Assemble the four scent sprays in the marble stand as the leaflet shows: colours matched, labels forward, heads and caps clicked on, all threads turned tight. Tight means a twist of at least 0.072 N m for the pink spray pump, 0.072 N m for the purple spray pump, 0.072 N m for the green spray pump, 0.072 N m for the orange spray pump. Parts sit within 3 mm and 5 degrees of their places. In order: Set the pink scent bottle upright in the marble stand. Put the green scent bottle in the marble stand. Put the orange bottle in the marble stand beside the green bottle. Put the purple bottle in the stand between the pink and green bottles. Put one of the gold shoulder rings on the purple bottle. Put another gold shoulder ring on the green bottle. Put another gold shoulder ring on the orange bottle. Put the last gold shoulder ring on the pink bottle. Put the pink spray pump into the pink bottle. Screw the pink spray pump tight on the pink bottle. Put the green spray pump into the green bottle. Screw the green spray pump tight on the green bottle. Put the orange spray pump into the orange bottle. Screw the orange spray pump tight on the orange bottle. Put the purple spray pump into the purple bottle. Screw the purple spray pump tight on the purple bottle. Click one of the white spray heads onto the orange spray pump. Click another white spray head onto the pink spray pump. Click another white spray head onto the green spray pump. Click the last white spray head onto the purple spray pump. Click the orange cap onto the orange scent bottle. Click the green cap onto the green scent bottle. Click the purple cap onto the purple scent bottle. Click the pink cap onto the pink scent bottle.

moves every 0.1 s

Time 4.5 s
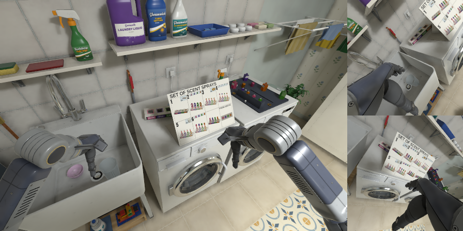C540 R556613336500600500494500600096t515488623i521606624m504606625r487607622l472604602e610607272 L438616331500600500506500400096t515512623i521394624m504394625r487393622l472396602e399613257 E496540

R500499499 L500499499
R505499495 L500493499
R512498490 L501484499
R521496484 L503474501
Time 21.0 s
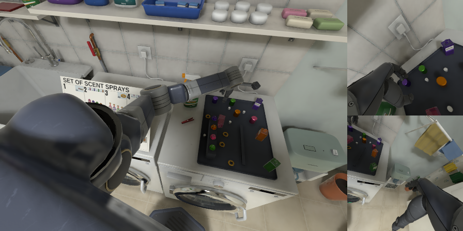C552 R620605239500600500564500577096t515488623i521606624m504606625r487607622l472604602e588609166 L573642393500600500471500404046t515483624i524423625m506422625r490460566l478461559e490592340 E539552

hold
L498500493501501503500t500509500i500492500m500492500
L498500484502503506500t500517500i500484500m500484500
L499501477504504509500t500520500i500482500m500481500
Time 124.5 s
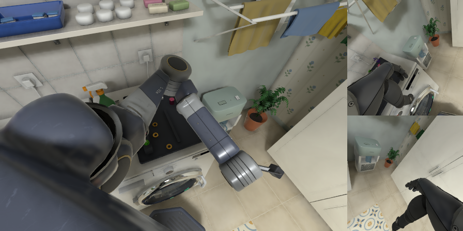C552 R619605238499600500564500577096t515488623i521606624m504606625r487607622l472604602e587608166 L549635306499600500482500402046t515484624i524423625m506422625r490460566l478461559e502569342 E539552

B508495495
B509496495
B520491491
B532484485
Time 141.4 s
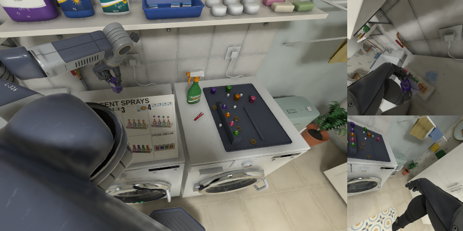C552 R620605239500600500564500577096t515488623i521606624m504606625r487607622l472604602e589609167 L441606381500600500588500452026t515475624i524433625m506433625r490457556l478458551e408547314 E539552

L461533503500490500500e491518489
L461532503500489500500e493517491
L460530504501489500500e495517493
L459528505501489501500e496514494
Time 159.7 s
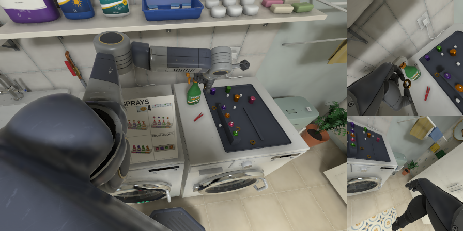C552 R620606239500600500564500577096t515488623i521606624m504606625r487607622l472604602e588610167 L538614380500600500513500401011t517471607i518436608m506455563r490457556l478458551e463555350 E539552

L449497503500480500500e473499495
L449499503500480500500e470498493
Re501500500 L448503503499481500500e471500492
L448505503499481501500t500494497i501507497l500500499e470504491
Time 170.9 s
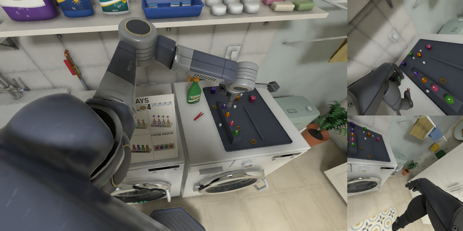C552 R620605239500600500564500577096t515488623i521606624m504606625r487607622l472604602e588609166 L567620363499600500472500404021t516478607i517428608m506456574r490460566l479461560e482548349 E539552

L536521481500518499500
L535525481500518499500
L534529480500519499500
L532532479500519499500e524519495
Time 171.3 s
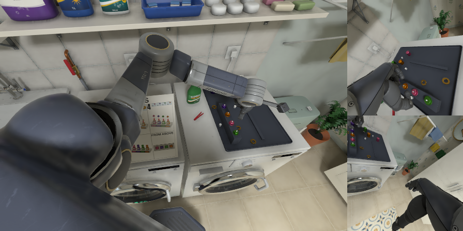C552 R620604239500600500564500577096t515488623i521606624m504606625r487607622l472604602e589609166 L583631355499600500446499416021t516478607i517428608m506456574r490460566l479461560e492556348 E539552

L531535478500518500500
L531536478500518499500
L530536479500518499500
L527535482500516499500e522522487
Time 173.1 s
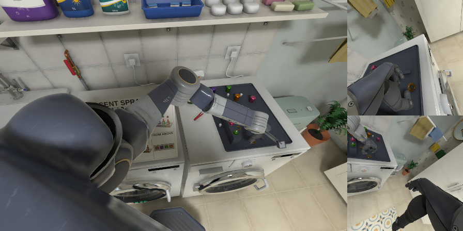C552 R620605238500600500564500577096t515488623i521606624m504606625r487607622l472604602e588609166 L603660341500600500417500445021t516478607i517428608m506456574r490460566l479461560e510575338 E539552

hold
hold
L498500500500502500500t500499499i500501500
L498501500501505500500
L497503500501508500500
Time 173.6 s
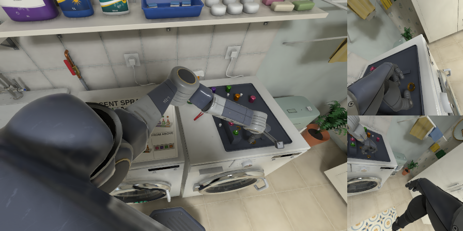C552 R620605239500600500564500577096t515488623i521606624m504606625r487607622l472604602e588609166 L603660341500600500414500449020t517478606i517429608m506456574r490460566l479461560e509575338 E539552

L497506500500509500500
L497511500500508500500
L498514500500507500500e501507497
L499514499e502506496
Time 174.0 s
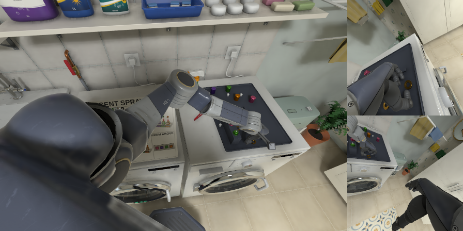C552 R620605238500600500564500577096t515488623i521606624m504606625r487607622l472604602e588609166 L603666341499600500409499459020t517478606i517429608m506456574r490460566l479461560e509578338 E539552

L499512499500502499500e503507496
L499508499
L498505500500500500500
hold
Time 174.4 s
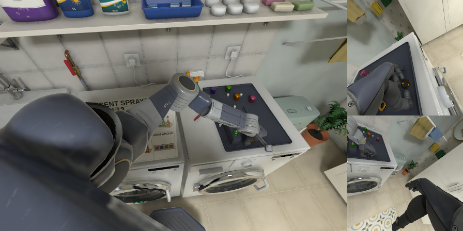C552 R620605239500600500564500577096t515488623i521606624m504606625r487607622l472604602e588609167 L603669341500600500408500460020t517478606i517430607m506456574r490460566l479461560e509580337 E539552

hold
Lt500496500i500503501
Li501504501
Lt501496501
Lt501497500i501505500
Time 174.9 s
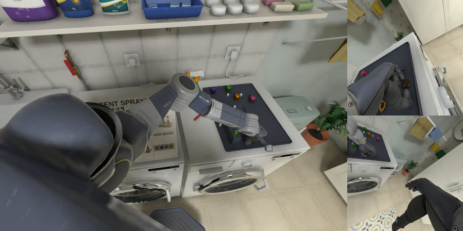C552 R620605239500600500564500577096t515488623i521606624m504606625r487607622l472604602e588609167 L603669341500600500408500460015t517474606i518432607m506456574r490460566l479461560e509580337 E539552

Li500505500
Lt500498500
Lt500502500i499500500
Lt500499499i500502499m500500499r500500499l500500499
L498502499t500498499i500503499m500500497r500500497l500500498
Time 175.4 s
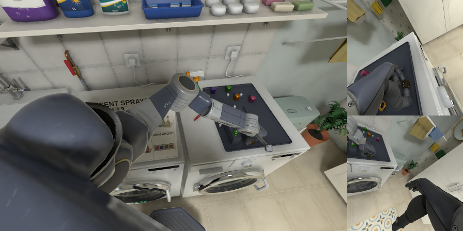C552 R620605239500600500564500577096t515488623i521606624m504606625r487607622l472604602e588609167 L603669341500600500408500460012t517473606i518434607m506456574r490460565l479461559e509580337 E539552

Li500504499l500500497
Lm500500497r500500497
Lt500498499m500500497r500499498l500499498
Lr500499498
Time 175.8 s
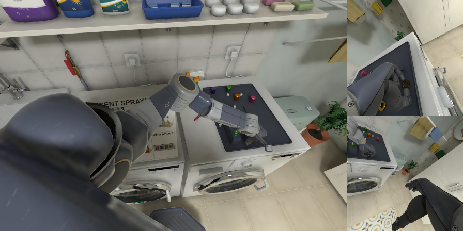C552 R620605239500600500564500577096t515488623i521606624m504606625r487607622l472604602e588609167 L603669341500600500408500460011t517472606i518435607m506456570r490459562l478460556e510580337 E539552

L499499500i500504499m500500498l500499499
L498496499
L498491499
L496482501500499500500
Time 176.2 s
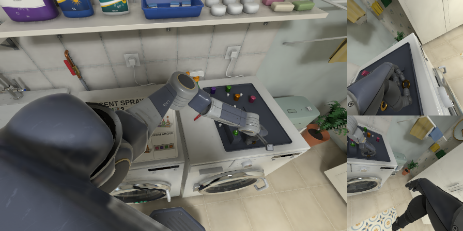C552 R620605239500600500564500577096t515488623i521606624m504606625r487607622l472604602e588609166 L602667341500600500408500460011t517472606i518435607m506456568r490459561l478460555e509579337 E539552

L493473502500497500500t500496499i501506499m500500499r500499499l501500499
L488464506500493500500e489478512
L483458509500488500500t500494498i501508497m500499498r500499498l500499498e486473513
L477455514500484500500t501493497i502508496m500499497r500499497e479472514
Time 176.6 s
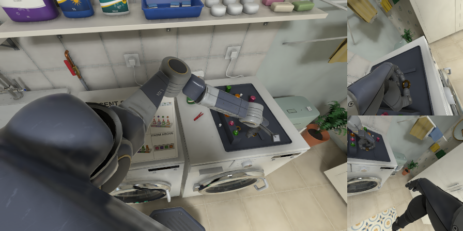C552 R620605238500600500564500577096t515488623i521606624m504606625r487607622l472604602e588609166 L597651344500600501415500448011t517472607i517436608m506456567r490458559l478459554e504570343 E539552

L472455516500482500500e477472513
L469457518499480500500t501492497i502509496m500500498r500499498l500500498e477471511
L468458519499478500500
L466459519500477501500
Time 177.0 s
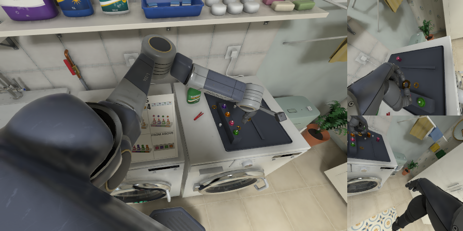C552 R620604238500600500564500577096t515488623i521606624m504606625r487607622l472604602e589609166 L584631352501600500435501424011t518472607i518436608m506455564r490457557l478459552e493558348 E539552

L464461520500477501500t500491496m500500499r499500499l500499499
L460466520500477501500e478477503
L457470520499476501500e477477502
L454474520499476500500e475481501
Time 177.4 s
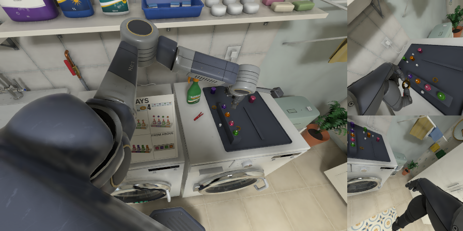C552 R620605238500600500564500577096t515488623i521606624m504606625r487607622l472604602e588609166 L567618362500600500465500406011t517472607i518436608m506455563r489457556l478458551e483548349 E539552

L451479520500476500500e473484500
L449484519500477501500e472487499
L448488518499478501500e471490498
L447493517499478500500e470493497
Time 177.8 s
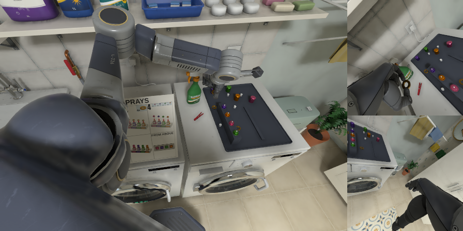C552 R620605239500600500564500577096t515488623i521606624m504606625r487607622l472604602e588609166 L545611370500600500499500400011t517472607i518436608m506455563r489457556l478458551e470542349 E539552

L446496516500478500500e467504498
L446499516500479501500e467511498
L446502516500480501500e467507495
L446505515500481500500e468502492
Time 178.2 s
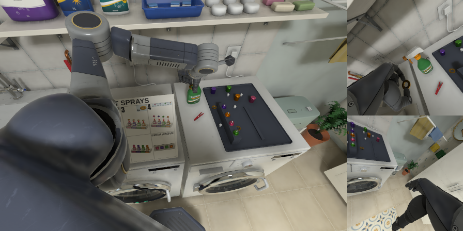C552 R620605239500600500564500577096t515488623i521606624m504606625r487607622l472604602e589609166 L522611377500600500530500405011t517472607i518436608m506455563r489457556l478458551e455544347 E539552

L446506513500482500500
L447507512500482501500
L447508512500481501500e473503490
L446509511500481500500e474501488
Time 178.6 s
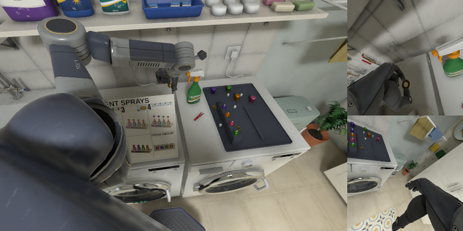C552 R620605239500600500564500577096t515488623i521606624m504606625r487607622l472604602e589609166 L499615383500600500556500417011t517472607i518436608m506455563r489457556l478458551e441545343 E539552

L446510510500481500500
L446510508500480500500
L446510507500479501500e480504488
L446511506500479501500e480504487
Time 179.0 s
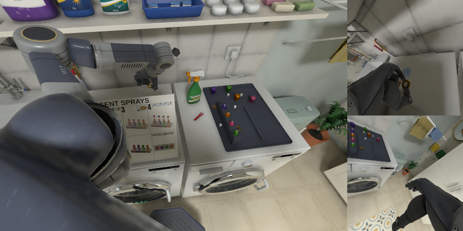C552 R620605239500600500564500577096t515488623i521606624m504606625r487607622l472604602e589609166 L475619388500600500578500438011t517472607i518436608m506455563r489457556l478458551e430547337 E539552

L446512504500479500500e481507487
L446513501500478500500e482508487
L447514499500477500500e485508488
L447516496500477501500
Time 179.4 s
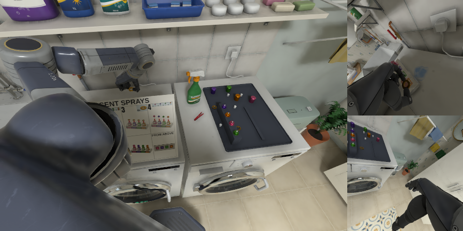C552 R620605239500600500564500577096t515488623i521606624m504606625r487607622l472604602e589609166 L452626388500600500595499467011t517472607i518436608m506455563r489457556l478458551e422550331 E539552

L448516494500476501500
L449517493501476500500
L450520492500477500500e489512489
L453521492500478501500e493512493
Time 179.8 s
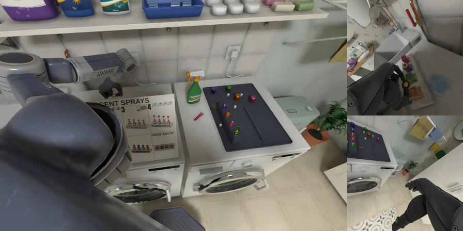C552 R620605239500600500564500577096t515488623i521606624m504606625r487607622l472604602e589609166 L430634386500600500600500503011t517472607i518436608m506455563r489457556l478458551e416556326 E539552

L459520493500481501500e495515494
L469520494500485500500e497515496
L479518496500490500500e500512499
L489513497500495501500e502508502
